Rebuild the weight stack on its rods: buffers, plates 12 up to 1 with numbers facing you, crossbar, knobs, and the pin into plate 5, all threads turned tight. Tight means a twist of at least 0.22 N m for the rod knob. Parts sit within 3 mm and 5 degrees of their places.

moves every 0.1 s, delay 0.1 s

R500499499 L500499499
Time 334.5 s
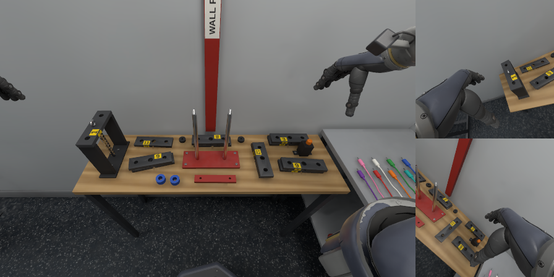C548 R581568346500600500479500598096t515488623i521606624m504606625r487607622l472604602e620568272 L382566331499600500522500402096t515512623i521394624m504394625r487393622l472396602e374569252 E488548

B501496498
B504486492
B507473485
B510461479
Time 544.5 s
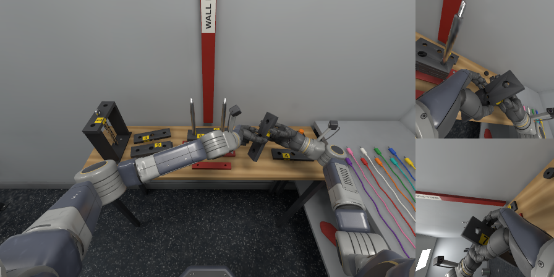C548 R553612364408461491477535591049t515515624i524579625m506579625r490540563l479540557e588621267 L547619359593535508521464409045t514482624i523422625m506421625r490457556l478458551e433601303 E500548

Rr500500497l501500498
Rr500500497l500500498
hold
Rt503538489m500479494r500501497l500500498 L498499499t507471493i499517497m499514497
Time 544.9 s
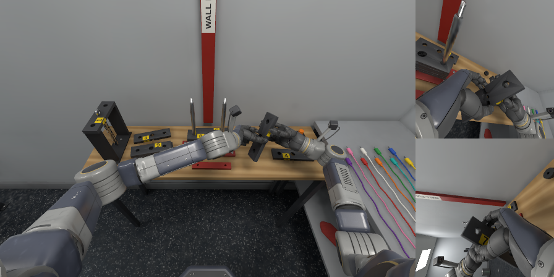C548 R553612364408461491477535591048t515514624i524578625m506578625r490540560l479540554e588621267 L547619359593535508521464409045t514482624i523422625m506421625r490457556l478458551e433601303 E500548

Lt502490498i499506499m500505499
Rr500501498l500501498 Lt500501500i500499500m500499500
Lt501502500i500498500m500498500
Lt502503500i500497500m500497500
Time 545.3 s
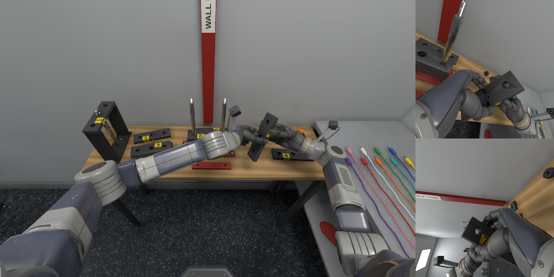C548 R553613364408462491477535591048t513514624i523578625m506578625r490541557l478540552e588621267 L547619359593535508521464409050t512485624i523420625m506419626r490457556l478458551e433602303 E500548

Rt507538489i498479496m500478493r499501499l500501499 L499499498t502502500i500497500m500498500
Rt512538489 Lt501510500i500490500m500491500r500502504l500502503
Lt501508500i501490500m500491499r500501503l500501503
Li501496500m500494499r500502506l501502505
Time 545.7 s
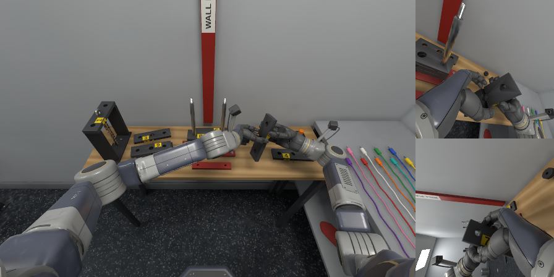C548 R554613364408462491477535591048t508514624i523577626m507578625r490542556l478541551e588621267 L547619359593535508521464409068t515493624i523409626m506410626r490458559l478459553e433601303 E500548

Rt514539489m499478493r500501499 Li500503500m500502500r500501504l501501503
Lm500504500r500500504
Lt500499500i500503500m500504500r500500502l500500502
Lt500499500r500500502
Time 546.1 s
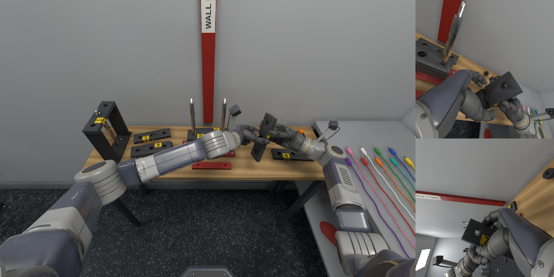C548 R554613364408462491477535591048t511514624i523577626m506578625r490543556l478541551e588621267 L547619359593535508521464409066t515494624i523412626m506412625r490459564l478460557e433601303 E500548

Lr500500502l500500502
Lr500500502
Rt513539489 Ll501500501
L497498498r500501501l501500501
L491496497
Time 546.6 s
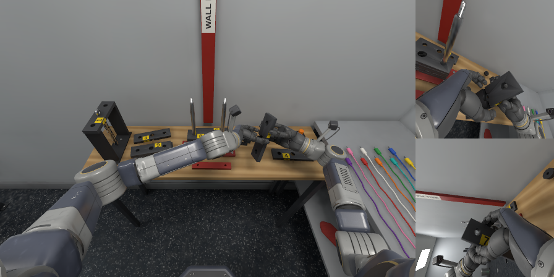C548 R554613364408462491477535591048t512514624i523577626m506578625r490543556l478541551e588621267 L547619359593535508521464409066t515494624i524413626m506412625r490459566l479460559e433601303 E500548

L483493496500501500500
L474490493500502502500e476492498
L468488489500503504500e470487498
L465487480499506508500e467479499
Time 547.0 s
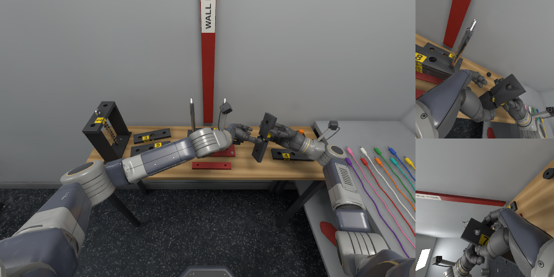C548 R554613364408462491477535591048t514514624i523577626m506577625r490543556l478541551e588621267 L537615356592538506520465409066t515494624i524413626m506412625r490460566l479460559e422599301 E500548

R499497499 L464487472499508512500e465471500
R500499502501500497500 L462488468499510515500
R501501505502500493500 L461489468499511516500
R502503508504500489500 L460488471499511516500e467465493
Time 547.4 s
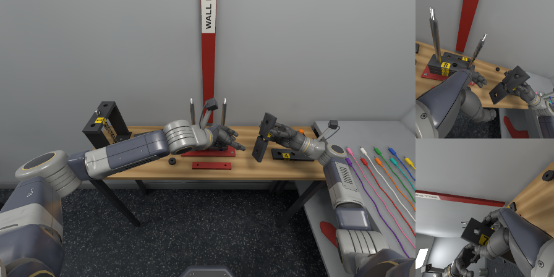C548 R554614365407465490478534591048t514514624i523577626m506577625r490543556l478541551e588620268 L522612345584554495516466407066t515494624i524413626m506413625r490460566l479460559e411589301 E500548

R502504511505500486500 L458487474500510516500e468464490
R502504512506500485500 L455487478502510515500e470466485
R503504511506500486500 L453487482503511515500e470469480
R503505511505501486500m499480494 L452487486504510515500e472471477
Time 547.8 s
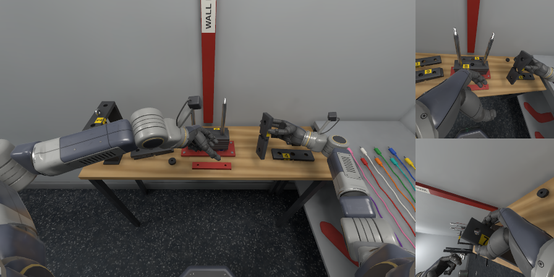C548 R555617370402486488484530594048t514513624i523577626m506577625r490543556l478541551e591615274 L502608335568572485510471405066t515494624i524413626m506413625r490460566l479460559e396575296 E500548

R503505511505501485500 L451487490505510514500e475475474
R502505511506500485500 L450487494506510514500e475479470
R502504511506500486500 L449487498507509513500e477482468
R503504511506500486500 L450488499507509513500e479487467
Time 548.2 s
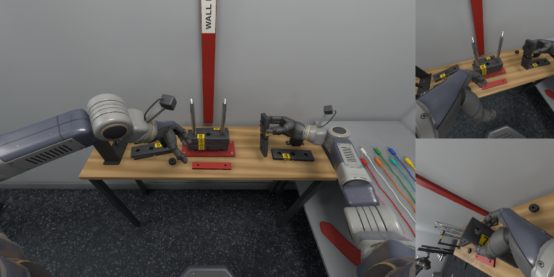C548 R557623376401512488491523597048t515513624i523577626m505577625r490543556l478541551e594609280 L477603332545588484500482402066t515494624i524413626m506413625r490460566l479460559e382562280 E500548

R503505511505501485500e500492507 L450489498507509513500e483490467
R502503511506501485500e504488509 L450489498507509513500e485490466
R502505510506500485500 L450490498507509513500e488494467
R504504511506500485500 L450489498507509513500e489496466
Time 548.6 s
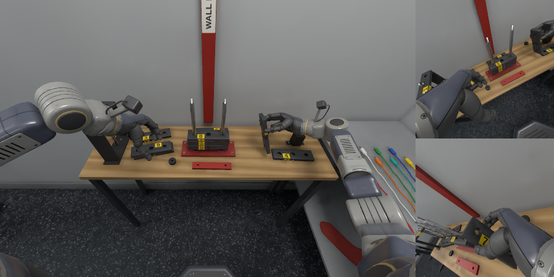C548 R559627382407535491496516599048t516513624i523577626m505577625r490543556l478541551e595605283 L454598332525596489489491401066t515494624i524413626m506413625r490460566l479460559e375558264 E500548

R503505511506501485500 L450489498507509512500e493497468
R502505510506501485500t507540488m500481494 L451490498507509512500e494499468
R502505510505500486500 L455491498507508512500e496502473
R502504511506500486500 L465493498505506510500e497502480
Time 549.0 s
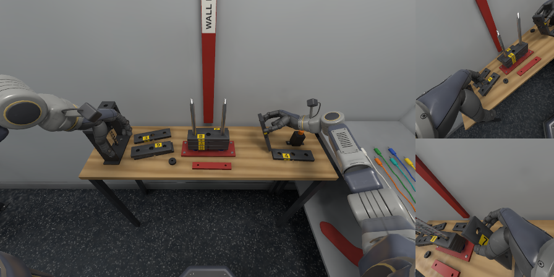C548 R560631387415553495499508600048t517513624i523577626m505576626r490543556l478541551e596603285 L434595332508600496479498402066t515494624i524413626m506413625r490460566l479460559e372557252 E500548

R502504510506501486500t505540489 L477495498503505506500e499500488
R502503508505501488500 L489497498502503503500
R502502505503500491500
R502501502501500495500t502540488 L500500499
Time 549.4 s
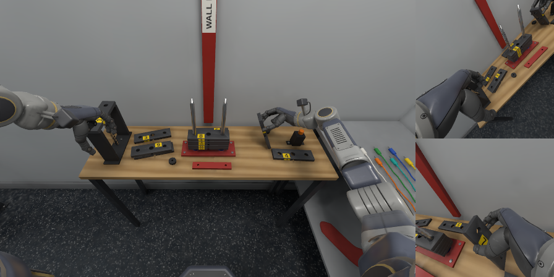C548 R561634392427568500500500600048t519513625i523577626m505576626r490543556l478541551e596601287 L425593332500600500473500404066t515494624i524413626m506413625r490460566l479460559e372557245 E500548

hold
Rt501540488
L500499498
hold
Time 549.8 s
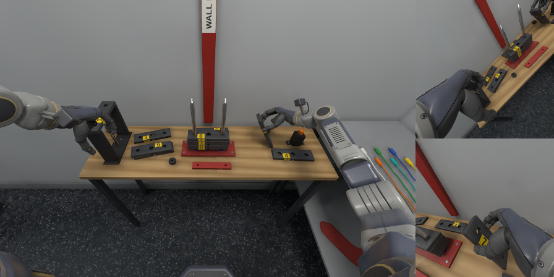C548 R561635392429570500501500600048t517513625i523577626m505576626r490543556l478541551e596600288 L425593332500600500473500404066t515494624i524413626m506413625r490460566l479460559e372557245 E500548

hold
R501497499
Rt501540489i500480495
hold
L501500499
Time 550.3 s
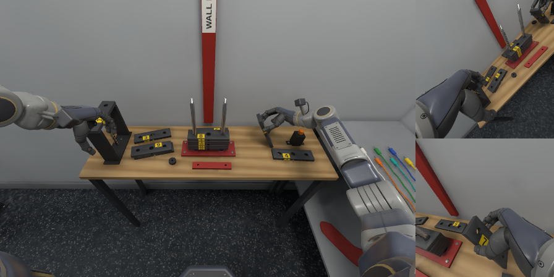C548 R562635392429570500501500600048t515513625i524576625m505576626r490543556l478541551e596600288 L425593332500600500473500404066t515494624i524413626m506413625r490460566l479460559e372557245 E500548

hold
hold
hold
R495499498501500495500
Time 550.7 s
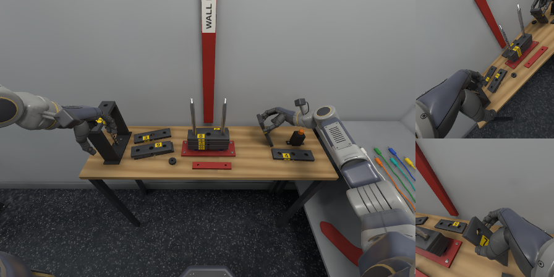C548 R562635392429570500501500600048t513512624i524576625m505576626r490543556l478541551e596600288 L425593332500600500473500404066t515494624i524413626m506413625r490460566l479460559e372557245 E500548

R490502498501500491500
R486503498500500488500
R485505497500500486500
R485507497500500485500
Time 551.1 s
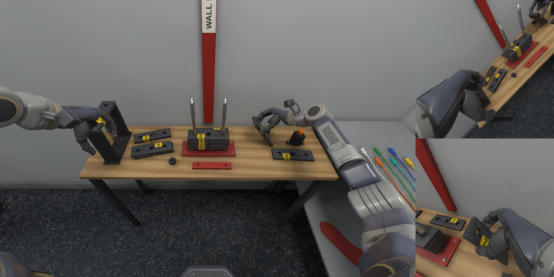C548 R556638392442581501501500600048t513513624i524576625m506576626r490543556l478541551e597599287 L425593332500600500473500404066t515494624i524413626m506413625r490460566l479460559e372558245 E500548

R486508498500500485500t506540489
R488509499500500485500
R491510499500500485500e498489510
R494510499500500485500
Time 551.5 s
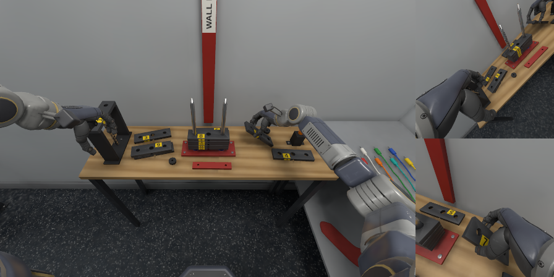C548 R552644392462593501501500600048t514513624i524576625m506576626r490543556l478541551e596596290 L425593333500600500473500404066t515494624i524413626m506413625r490460566l479460559e372557245 E500548

R495510499500500485500
R497512500500500485500
R498512500500500485500
R499513500499500486500
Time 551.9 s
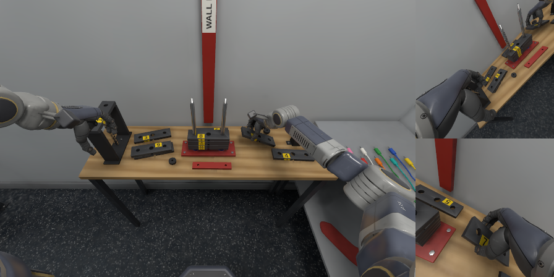C548 R551650392484599501500499600048t515512625i524576625m506576626r490543556l478541551e593594294 L425593332500600500473500404066t515494624i524413626m506413625r490460566l479460559e372558245 E500548

R499513499499500487500
R499513499500500487500
R498512499500500487500e487495511
R498510498500500489500
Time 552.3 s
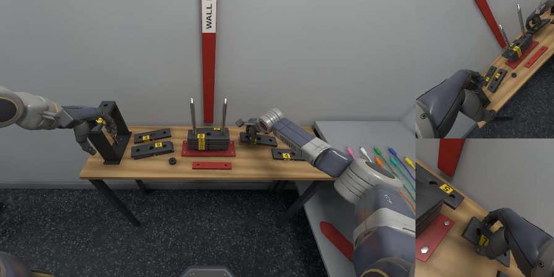C548 R550657392504600500500500600048t515512625i524576625m506576626r490543556l478541551e588593298 L425593332500600500473500404066t515494624i524413626m506413625r490460566l479460559e372558245 E500548

R498508498500500490500
R498508498499500491500
R498506498499500493500
R499502498
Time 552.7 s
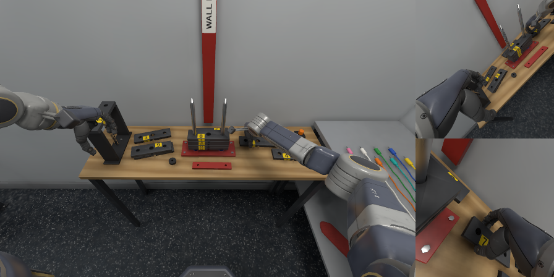C548 R550662392518598500500500600048t516512625i524576625m506576625r490543556l478541551e584593301 L425593332500600500473500404066t515494624i524413626m506413625r490460566l479460559e372558245 E500548

R500499498500500499500
hold
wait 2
Rt502541488i498481496m500482494
R501500498
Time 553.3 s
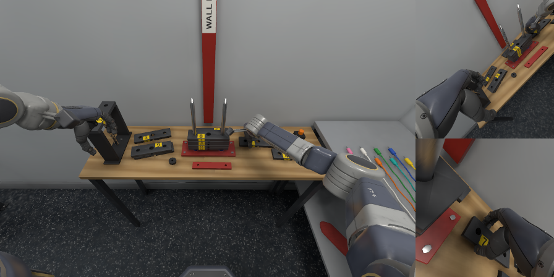C548 R550662392518598501500499600048t516512625i524576625m506576625r490543556l478541551e584593301 L425593333500600500473500404066t515494624i524413626m506413625r490460566l479460559e372558245 E500548

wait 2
Rt500522497i499490499m500491498
Rt500499500i500499500m500499500
Rt500499500i500501500m500501500
Rt500498500i500503500m500503500
Rt500498500i500504500m500504500
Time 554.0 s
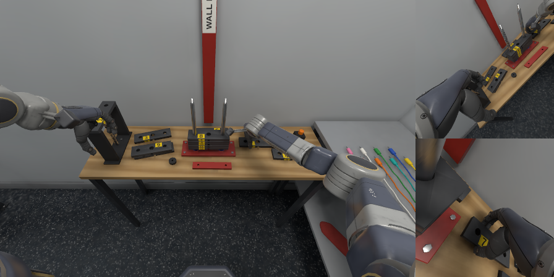C548 R550662392518598501500499600052t516509625i524577625m507577626r490543556l478541551e584593301 L425593333500600500473500404066t515494624i524413626m506413625r490460566l479460559e372558246 E500548

Rt500494499i500509500m500507500r500499502l500499501
Rt499493500i500515500m500509500r500498506l501497503
Rt499496500i499515500r500498506l501498505
R501500499t499500500i499511499r500500502
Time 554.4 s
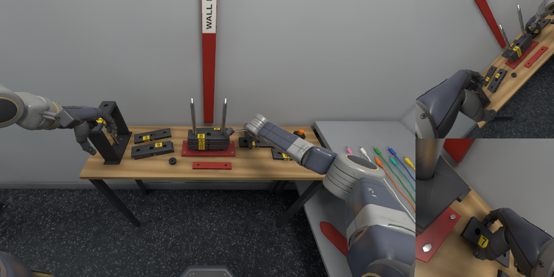C548 R550662392519598500500500600066t516504624i524586626m507585626r490541558l478540552e584593302 L425593333500600500473500404066t515494624i524413626m506413625r490460566l479460559e372558246 E500548

Rt500502500r500499503
Rt500502500i500498500r500499503l500500504
Ri501493501
R504498499r500500502l500500502
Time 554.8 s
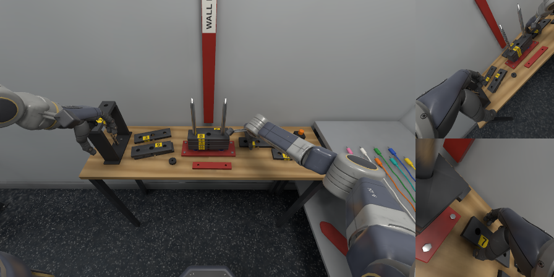C548 R550662392519598500500500600071t515505624i523594625m507588626r490540564l478539558e584593301 L425593333500600500473500404066t515494624i524413626m506413625r490460566l479460559e372558245 E500548

R510498498500501501500i500495500l501500501
R515498498500502502500i500497500r500501502
R518499497i500499500
R517500497500501502500
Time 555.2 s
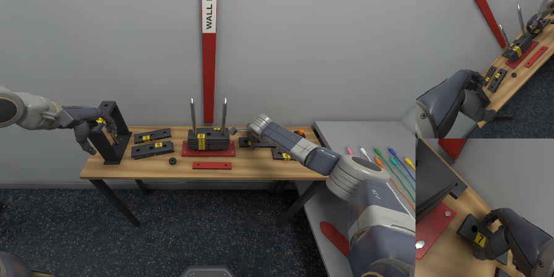C548 R554662392517598499502500600068t515505624i524588625m507588626r490540565l479539560e586593300 L425593333500600500473500404066t515494624i524413626m506413625r490460566l479460559e372558246 E500548

R515500498e507499496
R511500498501501501500e505498498
hold
R501500499500500500500
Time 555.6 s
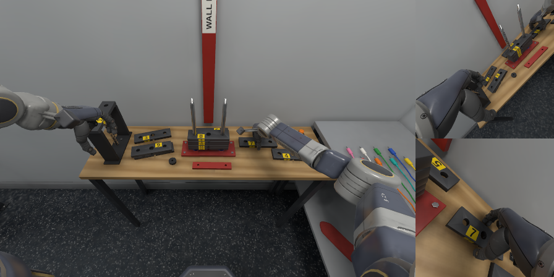C548 R560662391515599500503500600068t515505624i524588625m507588626r490541566l479539560e590593297 L425593333500600500473500404066t515494624i524413626m506413625r490460566l479460559e372558246 E500548

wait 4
Ri500501500
R501500500
hold
R500500499
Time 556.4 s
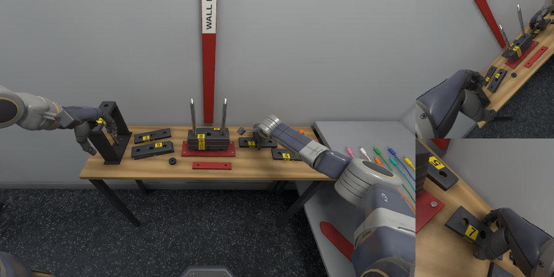C548 R560662391515599500503500600068t515505624i524588626m507588626r490541566l479539560e590593298 L425593333500600500473500404066t515494624i524413626m506413625r490460566l479460559e372558246 E500548

hold
hold
Rt500508500i500492500m500491500
Rt500512500i500489500m500488500
Rt500511500i500489500m500488500
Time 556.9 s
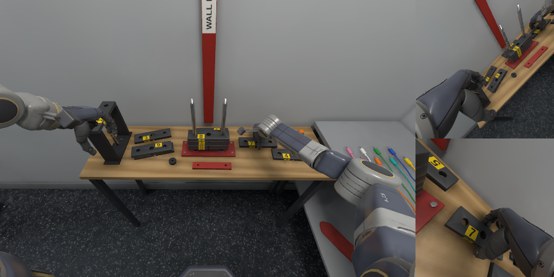C548 R560662392515599500503500600055t515511625i524583626m507580626r490541566l479539560e590593298 L425593333500600500473500404066t515494624i524413626m506413625r490460566l479460559e372558246 E500548

Rt500498500i500488500
Rt500507499i500499499m499496498r500500499
Rt501523496i499494499m499489496r500500497l500500498
Rt503537491i499488498m499483494
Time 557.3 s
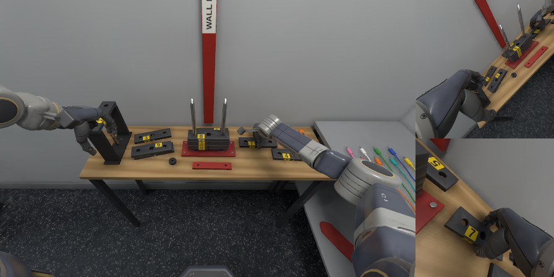C548 R560662391515599500503500600050t515513624i523579625m506578625r490541565l479539559e590593298 L425593333500600500473500404066t515494624i524413626m506413625r490460566l479460559e372558245 E500548

Rt503539490i499484498m500481494r500500497l501500497
R501497499t504540489i499481497m500478493r500500497
R501492499m499477493r500500497l501501497
R500482499t503539488i498481496r500500497
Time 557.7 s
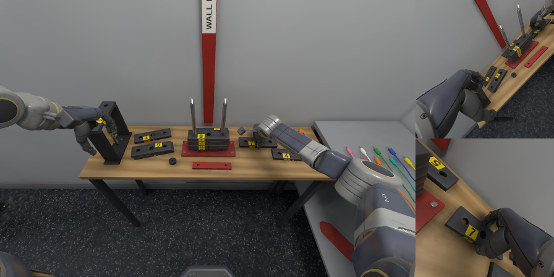C548 R560662391515599499503500600049t516514625i524578626m507578626r490540561l479539556e590593297 L425594333500600500473500404066t515494624i524413626m506413625r490460566l479460559e372558245 E500548

R499468500r500500497l500500498
R496456499i498482496r500501497l500500498
R492446498e507478506
R489443498e505474508
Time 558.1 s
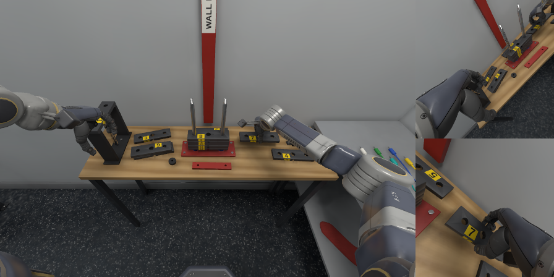C548 R559646391515599500503500600048t516514625i523578625m506577626r490541558l479540553e593587298 L425593332500600500473500404066t515494624i524413626m506413625r490460566l479460559e372558245 E500548

R489444498m500478493r500501498l500501499e502475508
R489446497500499500500e500474509
R489446497e499475508
R490446497t501540488r499501499l500501499e496475509
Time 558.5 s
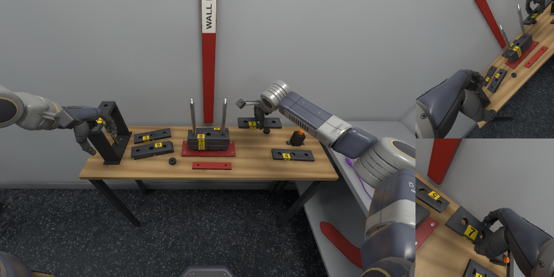C548 R555626390515599500502500600048t516514625i524578625m507578626r490542557l479541552e595578300 L425593332500600500473500404066t515494624i524413626m506413625r490460566l479460559e372557245 E500548

R490446497e495475508
R489446497e493472509
R489446497e490470510
R488447497e490474508
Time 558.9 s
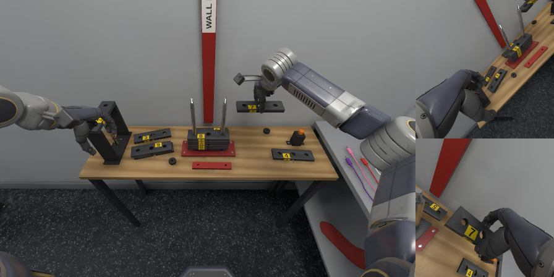C548 R549600389515599500502500600048t516514625i524578625m507578626r490543556l478542551e592564304 L425593332500600500473500404066t515494624i524413626m506413625r490460566l479460559e372557245 E500548

R484449496500499500500e485474509
R476458495e481476510
R466470494e475481512
R457484492e472490512
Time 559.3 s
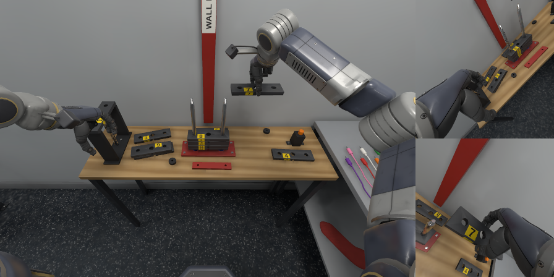C548 R539584388515599500501500600048t515514625i524578625m507578626r490543556l478542551e585555308 L425594332500600500473500404066t515494624i524413626m506413625r490460566l479460559e372558245 E500548

R452495491e471496511
R450499491e468497511
R451501490500500500500e466498510
R454501490e466499508
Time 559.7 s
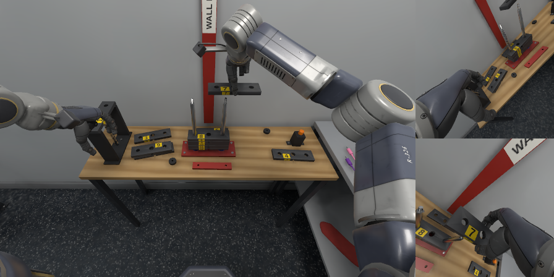C548 R517584384515599500501500600048t515514625i524578625m507578626r490543556l478542551e571553313 L425594332500600500473500404066t515494624i524413626m506413625r490460566l479460559e372558245 E500548

R459500491e468499506
R468499493500499500500e473499504
R478498495e481499502
R488497497e489499500
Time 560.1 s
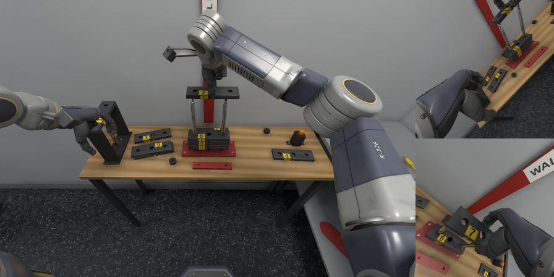C548 R502586382516599500500500600048t515514625i524578625m507578626r490543556l478542551e560553315 L426593332500600500473500404066t515494624i524413626m506413625r490460566l479460559e372558245 E500548

Re494499500
hold
hold
hold
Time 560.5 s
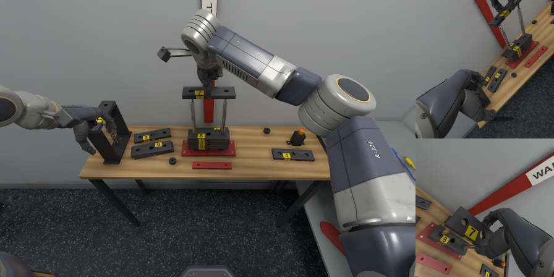C548 R501585382515599500500500600048t515514625i524578625m507578626r490543556l478542551e559552315 L426593332500600500473500404066t515494624i524413626m506413625r490460566l479460559e372557245 E500548

hold
hold
hold
R501496497
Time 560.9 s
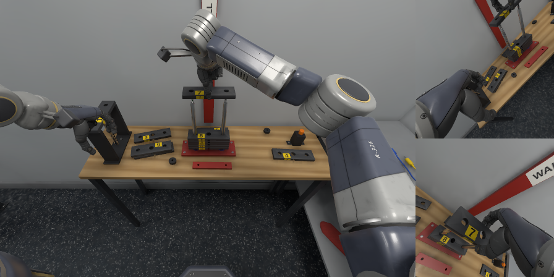C548 R501585382515599500500500600048t515514625i524578625m507578626r490543556l478542551e559552315 L426593332500600500473500404066t515494624i524413626m506413625r490460566l479460559e372557245 E500548

hold
hold
hold
R502502498500501500500
R502510498
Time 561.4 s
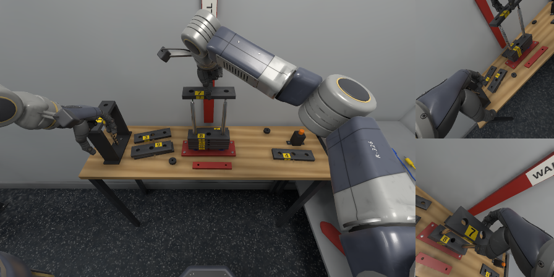C548 R501585382515599500500500600048t515514625i524578625m507578626r490543556l478542551e559553315 L426593332500600500473500404066t515494624i524413626m506413625r490460566l479460559e372557245 E500548

R502514498501501501500
R502515499t503539488m498477492r500501500
R502516498500500500500e500507501
R501517498e501509500
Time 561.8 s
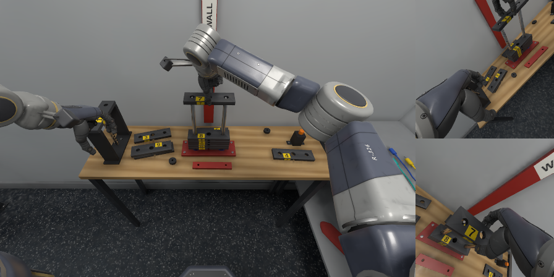C548 R501592382515599500502500600048t515514625i524578625m507578626r490543556l478542551e561557315 L426593332500600500473500404066t515494624i524413626m506413625r490460566l479460559e372557245 E500548

R501524498e501512501
R501532499e502516499
R502539498e502520499
R502543498e499524499
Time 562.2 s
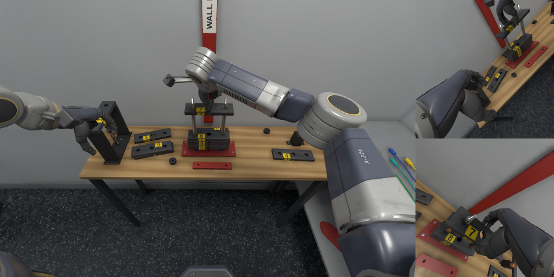C548 R501606382515599500501500600048t515514625i523578625m506578626r490543556l478542551e562563315 L426594332500600500473500404066t515494624i524413626m506413625r490460566l479460559e372558245 E500548

R502544498e499522498
R501542498e498522497
R501533499e497519497
R501524498e497512498
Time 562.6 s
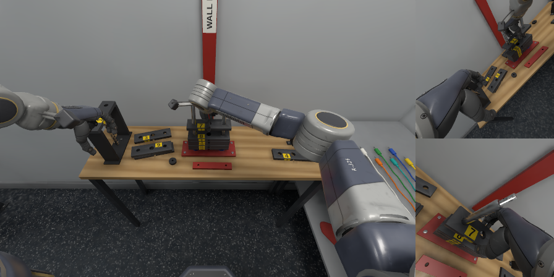C548 R501628382515599499501500600048t516514625i523578625m506578626r490543556l478542551e562575314 L426593332500600500473500404066t515494624i524413626m506413625r490460566l479460559e372557245 E500548

R501514498e497506499
R501508498e498504499
R501502498e498502500
Re498501500
